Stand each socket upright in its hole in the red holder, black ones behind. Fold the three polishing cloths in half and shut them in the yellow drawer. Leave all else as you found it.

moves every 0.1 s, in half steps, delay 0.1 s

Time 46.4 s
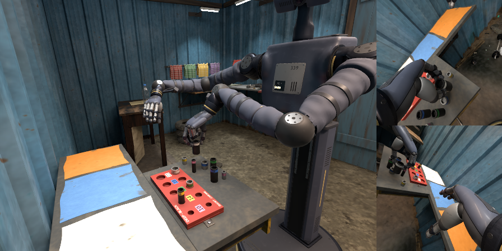C517 R458563488497594466492466406096t515488623i521606624m504606625r487607622l472604602e527531564 L503576441500600500599500517024t515474624i524435626m506434625r490458557l478458551e569545378

L441496444m500507497e500482481
L438500443e499484485
L437498443501500502500e497484491
L437498443e496484493
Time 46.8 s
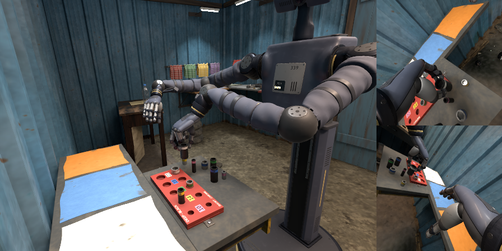C517 R458563488497594466492466406096t515488623i521606624m504606625r487607622l472604602e527531564 L490575430501600500599499517024t515474624i524435626m506434625r490457556l478458551e568540374

L437498443e493482498
L439498445e491482503
L442498448e489482506
L452504457
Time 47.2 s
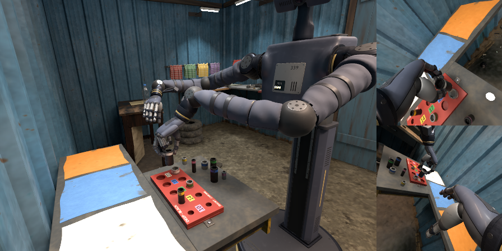C517 R458563488497594466492466406096t515488623i521606624m504606625r487607622l472604602e527531564 L477575418501600500599499517024t515474624i524435626m506434625r490457556l478458551e566536374

L466512467
L481522481
L493530492
L499530498
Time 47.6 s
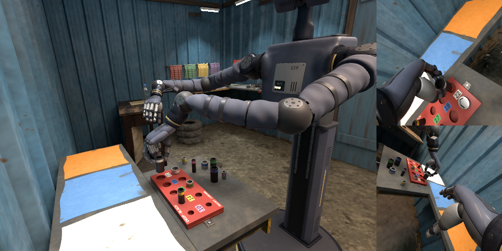C517 R458563488497594466492466406096t515488623i521606624m504606625r487607622l472604602e527531564 L470579412500600500599500517024t515474624i524435626m506434625r490457556l478458551e565535376

L500524500e502502499
L501514502e499494498
hold
hold
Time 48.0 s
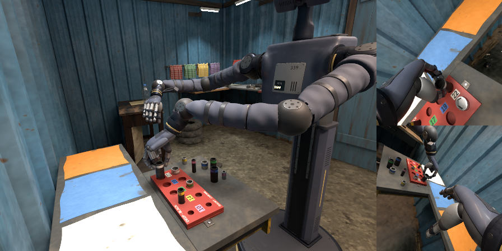C517 R458563488497594466492466406096t515488623i521606624m504606625r487607622l472604602e527531564 L470583412500600500599500517024t515474624i524435626m506434625r490457556l478458551e565536376

hold
L500500500
L500502500
L500506500
L502508499
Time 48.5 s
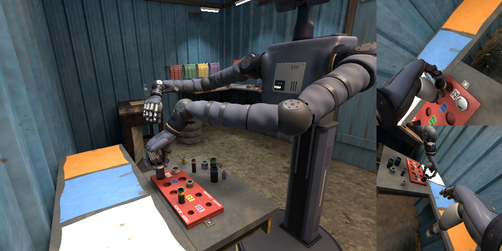C517 R458563488497594466492466406096t515488623i521606624m504606625r487607622l472604602e527531564 L470584412500600500599500517024t515474624i524435626m506434625r490457556l478458551e565536376

L502508499
L500508500
L500508500
L503506501e499494496
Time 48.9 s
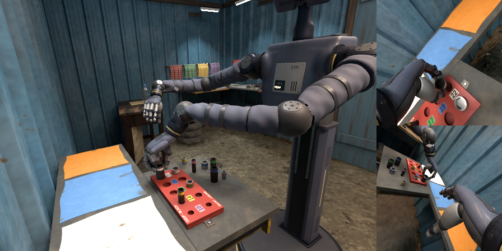C517 R458563488497594466492466406096t515488623i521606624m504606625r487607622l472604602e527531564 L470586412500600500599500517024t515474624i524435626m506434625r490457556l478458551e566537377

L502502499
Lt501483496
L500498500
hold
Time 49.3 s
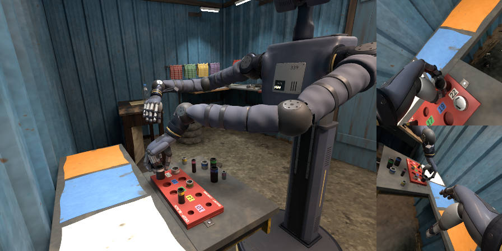C517 R458563488497594466492466406096t515488623i521606624m504606625r487607622l472604602e527531564 L470587412500600500599500517024t515474624i524435626m506434625r490457556l478458551e565536376

Lt500486497i499508498m500505499
L500500500t500495499i500503499m500502499
Lt500501500i500499500m500499500
Lt501502500i500498500m500498500
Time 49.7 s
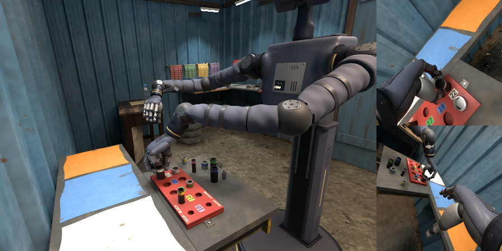C517 R458563488497594466492466406096t515488623i521606624m504606625r487607622l472604602e527531564 L470587412500600500599500517026t514475625i524435626m506434625r490457556l478458551e565536376

Lt501503500i499497500m500497500
Lt500504500i500496500m500496500
Lt500506500i500492500m500494500r500500503l501502502
Lt500504500r500501504l500501503
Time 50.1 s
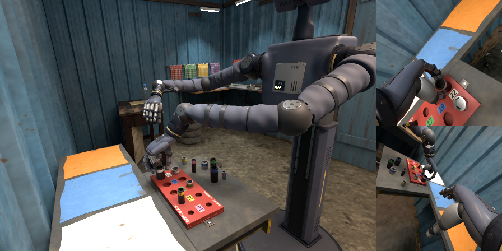C517 R458563488497594466492466406096t515488623i521606624m504606625r487607622l472604602e527531564 L470587412500600500599500517033t514478625i524431626m506430625r490457556l478458551e565536376

Lt501502500r500502507l501502506
Li500499499r500501504l500501503
Lr500500504l501502503
Lr500500502l501501503
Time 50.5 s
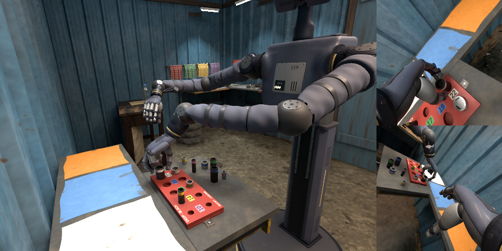C517 R458563488497594466492466406096t515488623i521606624m504606625r487607622l472604602e527531564 L470587412500600500599500517041t515481625i524425626m506426625r490459562l478460556e565536376

Lr500500502
Lt500499500r500500502l500500502
hold
Lr500501501
hold
L500498500
L500492500
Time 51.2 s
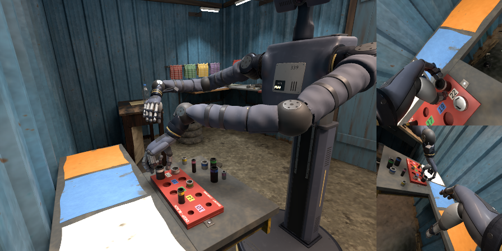C517 R458563488497594466492466406096t515488623i521606624m504606625r487607622l472604602e527531564 L470587412500600500599500517040t515481625i524425625m506426625r490460566l479461559e565536376

L500482500
L502468499
L503458503t500496500i500504500m500503500
L511462515500504500500t500496499i500501500m500502499
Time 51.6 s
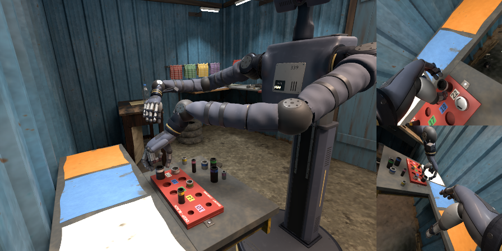C517 R458563488497594466492466406096t515488623i521606624m504606625r487607622l472604602e527531564 L470583412500600500599500517040t515481625i524425625m506426625r490460566l479461559e565535376

L522472533500510500500t500490498i500504500m500505499r500500498l500499499
L534488552500516500500t500498500i500501500m500501500r500500501l500499500
L544502568500522500500t500494499i500503499m500503499r500500499l500500499e504506494
L550510574500524500500t500503501i500499500m500499501r500500501l501500501
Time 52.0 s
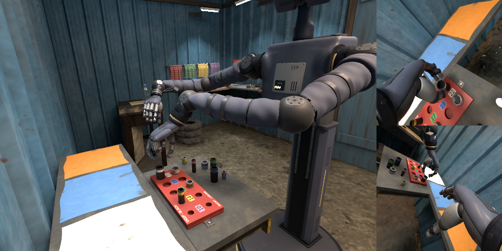C517 R458563488497594466492466406096t515488623i521606624m504606625r487607622l472604602e527531564 L474577418499600500599501511029t515473623i524429625m506430625r490460565l478461559e565534374

L551510576500524500500i500500501
L549510576499524498500t500504501i500500501m500499501
L546510573499522498500
L536514557500518500500
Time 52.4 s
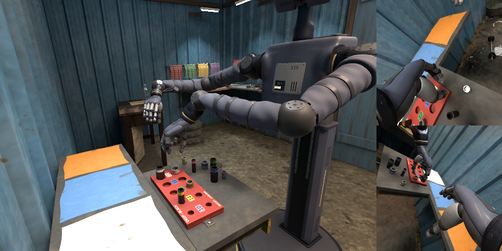C517 R458563488497594466492466406096t515488623i521606624m504606625r487607622l472604602e527531564 L485579434499600500600501493032t515476624i524429626m506429626r490460566l479461559e566537375

L528522539500514500500
L515532520
L505538509
L501542502502500499500e506514504
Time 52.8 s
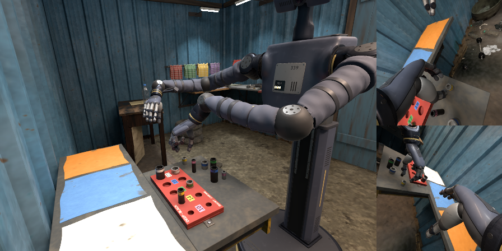C517 R458563488497594466492466406096t515488623i521606624m504606625r487607622l472604602e527531564 L491584443499600499598501483032t515476625i524430626m506429626r490460566l479461560e567540377

L500540500
L502532499
L502522499
L500510500
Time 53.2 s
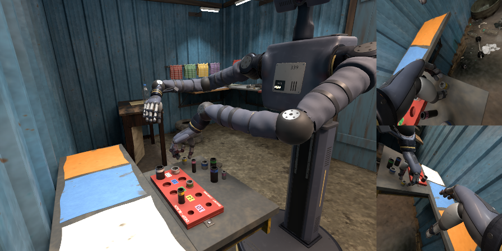C517 R458563488497594466492466406096t515488623i521606624m504606625r487607622l472604602e527531564 L491592444500600500599500483032t515476625i524430626m506429626r490460566l479461560e568543378

hold
hold
hold
Lt500494500i500506500m500505500
hold
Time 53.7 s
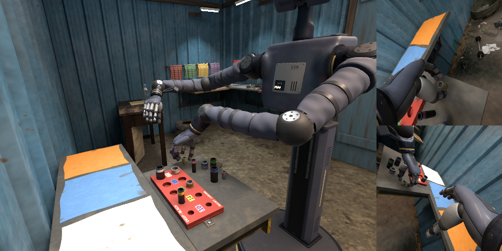C517 R458563488497594466492466406096t515488623i521606624m504606625r487607622l472604602e527531564 L491594444500600500598500483032t515476625i524430626m506429626r490460566l479461560e568544378

Lt500494500i500506500m500505500
Lt500495500i500506500m500506500
Lt500496500i500506500m500505500
Lt500495500i500506500m500506500
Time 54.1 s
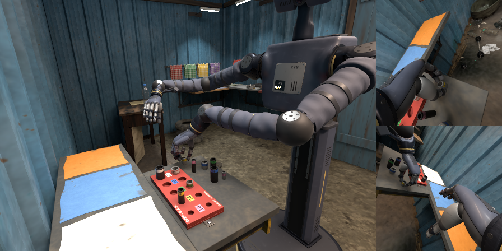C517 R458563488497594466492466406096t515488623i521606624m504606625r487607622l472604602e527531564 L491593444500600500598500483017t515469625i524438626m506437626r490460566l479461560e568544378

Lt499500500i500507500m500506500
Lt500496499i500503499m500502499
Lt501489497i499504498m500503498r500500498l500500499
Lt502481494i498505497m500505497r500500497l500500497
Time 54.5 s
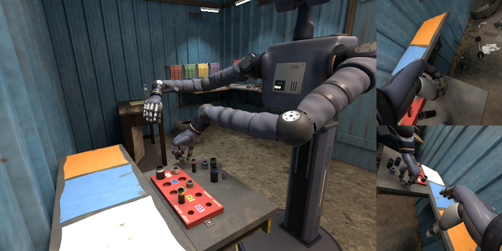C517 R458563488497594466492466406096t515488623i521606624m504606625r487607622l472604602e527531564 L491593444500600500599500483014t515470625i524442626m506440626r490460566l479461560e568544378

Lt502480493i498507497m500507496
Li498509497m500509496r500500497l501500497
Lt501483494i498510497r500500497l501499498
Ll501499498
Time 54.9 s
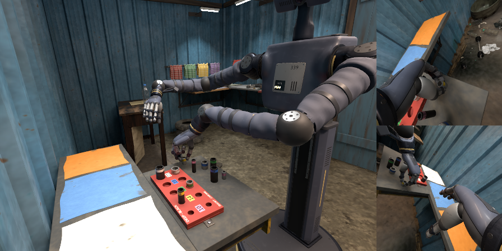C517 R458563488497594466492466406096t515488623i521606624m504606625r487607622l472604602e527531564 L491594444500600500599500483011t516466624i524441626m506439625r490460562l479461556e568544378

Lr500500497l500500498
L500496500
L500488500r500499497l500500498
L502474499
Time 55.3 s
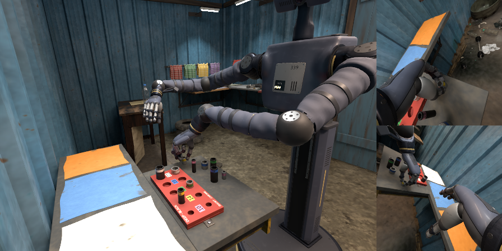C517 R458563488497594466492466406096t515488623i521606624m504606625r487607622l472604602e527531564 L491593444500600500599500483011t515467624i524441626m506439625r490460559l479460554e568544378

L502462499
L500452500r499499498l500499498
L500448500
L502450493
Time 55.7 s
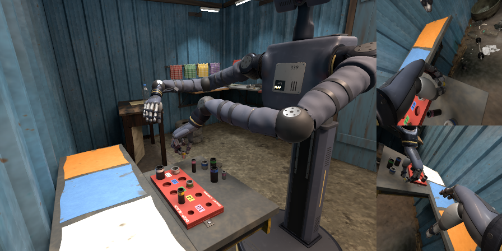C517 R458563488497594466492466406096t515488623i521606624m504606625r487607622l472604602e527531564 L491585444499600500599501483011t515467624i524442626m506439625r490459557l479459552e567541377

L505458477r500498499l500499499
L510472454e512482460
L514488434e524488446
L516498423
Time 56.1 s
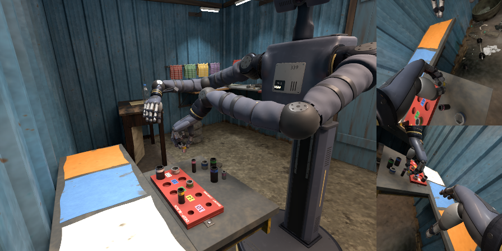C517 R458563488497594466492466406096t515488623i521606624m504606625r487607622l472604602e527531564 L492577437499600500599501483011t515467624i524442626m506439625r490457556l478458551e568537372

L517500418
L517498418
L517500420
L517500420
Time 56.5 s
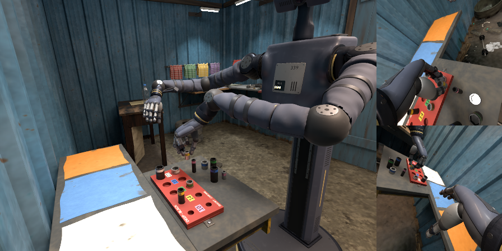C517 R458563488497594466492466406096t515488623i521606624m504606625r487607622l472604602e527531564 L496577420499600500598501483011t515467624i524442626m506439625r490457556l478458550e576537360

L517500418e544488449
L517500418
L517500418499502498500
L517500420
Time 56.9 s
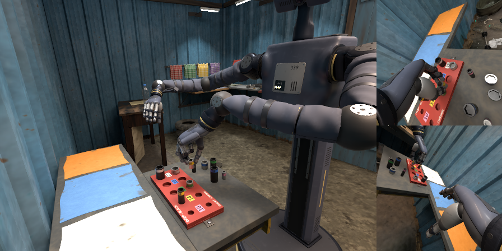C517 R458563488497594466492466406096t515488623i521606624m504606625r487607622l472604602e527531564 L500577403500600500598500483011t515467624i524442626m506439625r490457556l478458550e585535349

L516500421
L515502432
L511510446
L507518466
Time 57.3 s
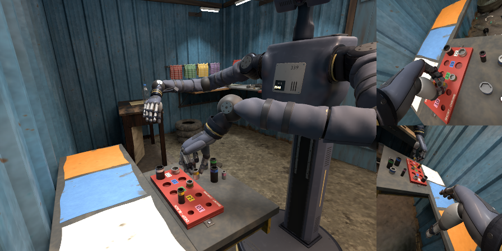C517 R458563488497594466492466406096t515488623i521606624m504606625r487607622l472604602e527531564 L503578387500600500598500482011t515467624i524442626m506439625r490457556l478458550e595534342

L503528484
L501532496
L500534500
L502530499
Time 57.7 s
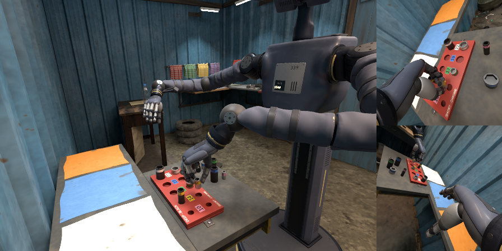C517 R458563488497594466492466406096t515488623i521606624m504606625r487607622l472604602e527531564 L503584384500600500598500482011t515467624i524442626m506439625r490457556l478458550e598536341

L502524499t503483494
L500516500
hold
hold
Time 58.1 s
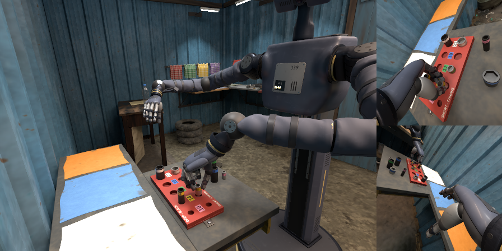C517 R458563488497594466492466406096t515488623i521606624m504606625r487607622l472604602e527531564 L503588384500600500598500482011t516467624i524441626m506440625r490457556l478458550e598538342

hold
L501500502
L501502502
L501506502
L500510500
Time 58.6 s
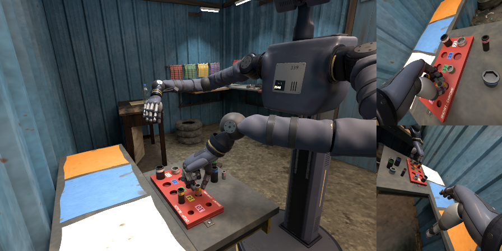C517 R458563488497594466492466406096t515488623i521606624m504606625r487607622l472604602e527531564 L503589384500600500598500482011t516467624i524441626m506440625r490457556l478458550e598538342

L500512500e502502499
L502512499e501498497
L501508497
L500506500
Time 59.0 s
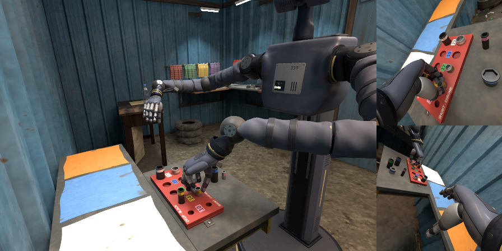C517 R458563488497594466492466406096t515488623i521606624m504606625r487607622l472604602e527531564 L504591384500600500598500482011t516467624i524441626m506440625r490457556l478458550e598539342

L500504500
hold
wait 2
Lt500491497i499505498m500504498
Lt499500500i500501500m500501500
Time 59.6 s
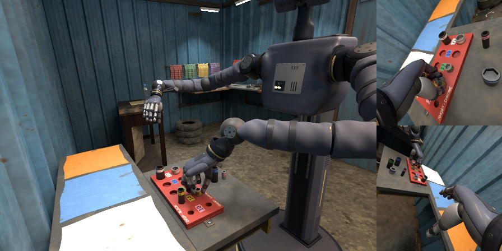C517 R458563488497594466492466406096t515488623i521606624m504606625r487607622l472604602e527531564 L503592384500600500598500482011t516467624i524441626m506440625r490457556l478458550e598539342

Lt500501500i500498500m500498500
Lt501502500i500497500m500497500
Lt501503500i500496500m500496500
Lt500507500i500490500m500493500r500501502l500501501
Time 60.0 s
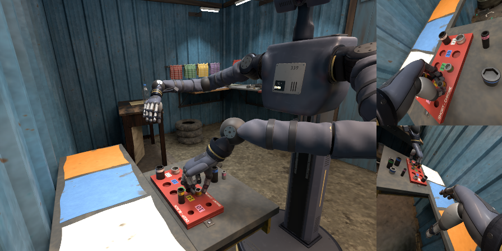C517 R458563488497594466492466406096t515488623i521606624m504606625r487607622l472604602e527531564 L503592384500600500598500482016t516469625i524440626m506437625r490457556l478458550e598539342

Li500492500m500495500r500503503l501502505
Lt499503500r500502506l500501504
Li500499500r500501504l501502504
Ll500501504
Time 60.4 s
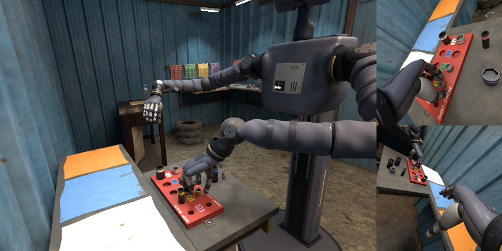C517 R458563488497594466492466406096t515488623i521606624m504606625r487607622l472604602e527531564 L503592384500600500598500482029t516475625i524431626m507432625r490460559l478460554e598539342

Lr500500502l501501504
Lr500500502
Lr500500502
Lr500500502l500500501
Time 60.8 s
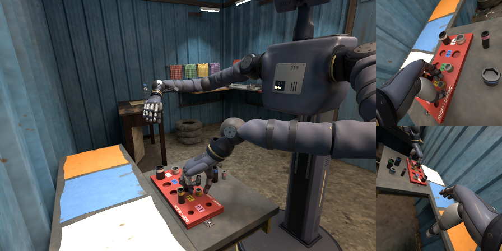C517 R458563488497594466492466406096t515488623i521606624m504606625r487607622l472604602e527531564 L503592384500600500598500482029t515475625i524431626m507431625r490459563l479461559e598539342

Lr500500502
L500496500r500500502
L500488500r500500502
L500474500
L500460500
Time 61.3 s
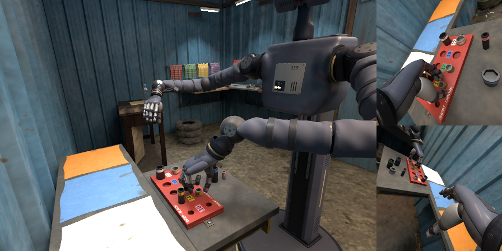C517 R458563488497594466492466406096t515488623i521606624m504606625r487607622l472604602e527531564 L503590384500600500598500482029t515475625i524431626m507431625r490460566l478461559e598539342

L504452505500498500500t500504500i500496500m500496500
L506452513500496500500
L513462532500490500500
L522480558500482500500
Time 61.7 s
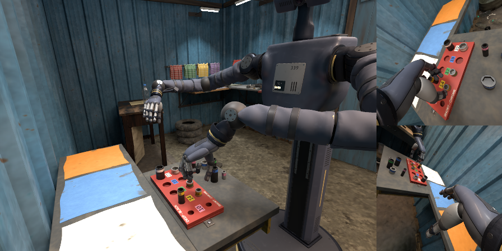C517 R458563488497594466492466406096t515488623i521606624m504606625r487607622l472604602e527531564 L504581386500600500599500484035t515478625i524428626m507428625r490460566l478461559e598535341

L531494578500476500500
L534500588500474500500
L536502589500474500500
L537500591500472500500e458522544
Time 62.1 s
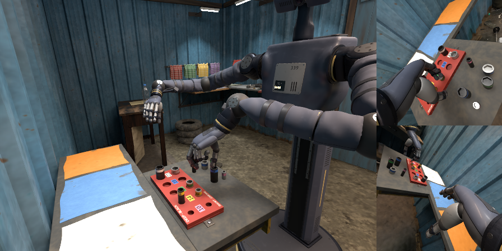C517 R458563488497594466492466406096t515488623i521606624m504606625r487607622l472604602e527531564 L511579403499600500600501502037t515479625i524427626m507428625r490460566l478461559e593538345

L534500588500472500500
L532500582500474500500
L527508569499480498500
L518518549499486498500
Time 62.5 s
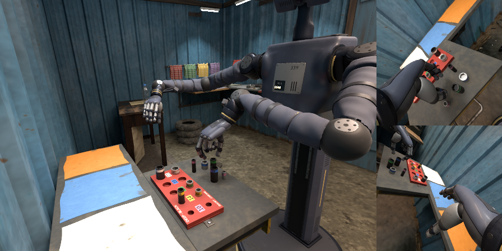C517 R458563488497594466492466406096t515488623i521606624m504606625r487607622l472604602e527531564 L518579421499600500598501521037t515479625i524427626m507428625r490460566l478461559e585544355

L511528526500492500500
L506538511
L503536501
L500528500
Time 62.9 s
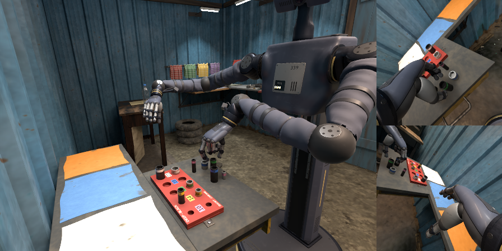C517 R458563488497594466492466406096t515488623i521606624m504606625r487607622l472604602e527531564 L520586426499600500597501526037t515479625i524427626m507428625r490460566l478461559e582549361

L500518500
hold
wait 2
Lt500493500i500507500m500505500
hold
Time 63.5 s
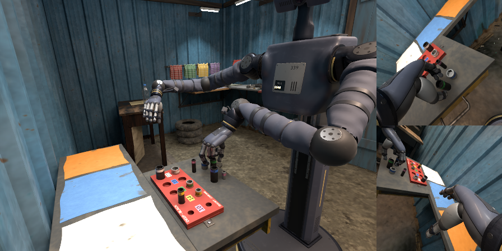C517 R458563488497594466492466406096t515488623i521606624m504606625r487607622l472604602e527531564 L520589426499600500597501526037t515479625i524427626m507428625r490460566l478461559e584551361

Li500507500m500505500
Lt500495500i500507500m500505500
Lt500495500i500507500m500505500
Lt500495500i500507500m500505500
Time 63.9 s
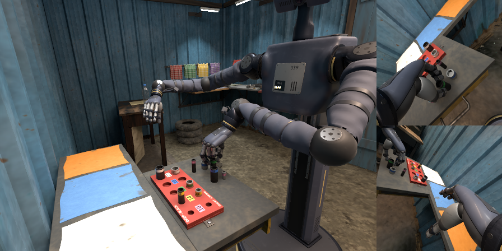C517 R458563488497594466492466406096t515488623i521606624m504606625r487607622l472604602e527531564 L520589426499600500597501526023t515472625i524435626m507433625r490460566l478461559e584550361

Lt500500499i500503499m500506499
Lt500494498i499504498m500502499
Lt501487496i499507497m499504498r500500498l501500498
Lt502479494i498508497m499505497r500500497
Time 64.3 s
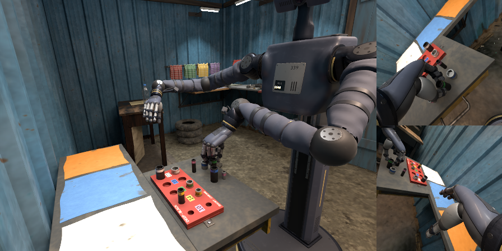C517 R458563488497594466492466406096t515488623i521606624m504606625r487607622l472604602e527531564 L520589426499600500597501526019t515472625i524440626m507438626r490460566l478461559e584550361

Li498509497m499507497l501500497
Lr500500497
Lm500508497r500500497l501500497
Li499510497r500500497
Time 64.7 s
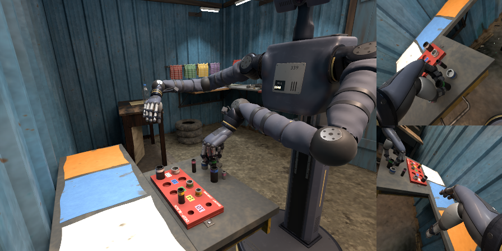C517 R458563488497594466492466406096t515488623i521606624m504606625r487607622l472604602e527531564 L520589426500600500597500526016t515469624i524439625m506437625r490460563l479461557e584551361

Lr500500497l500500498
L500494500r500500497l500500498
L500486500e492488496
L500472500
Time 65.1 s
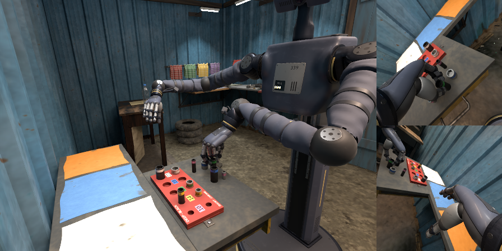C517 R458563488497594466492466406096t515488623i521606624m504606625r487607622l472604602e527531564 L520588426500600500597500526016t515469624i525440625m506437625r490460559l479461554e584550361

L500458500r500499498l500499499
L497450497
L493448492
L480458479500502500500r499499499l500499499
